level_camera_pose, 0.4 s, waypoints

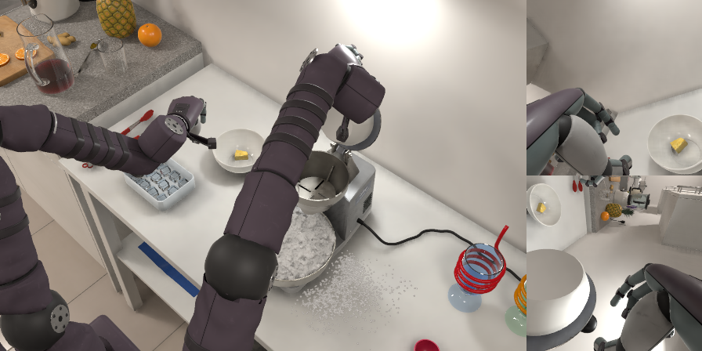R 192 744 922, 59 51 62, -73 0 68, 31, tips 15 9 139, 15 74 140, 7 35 80, -9 32 70, -22 31 62. L -167 969 1002, 7 91 42, -16 42 -89, 18, tips 15 -18 139, 15 -66 141, 7 -35 80, -9 -33 70, -23 -32 62. Camera 1175, -1 75 66, 100 1 0
R548686480559551562427500568031t500500500i500500500m500500500r500500500l500500500 L458742501507591542484542411018t500500500i500500500m500500500r500500500l500500500

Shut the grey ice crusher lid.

R553696486559552562427500569031l501500500 Li500499500
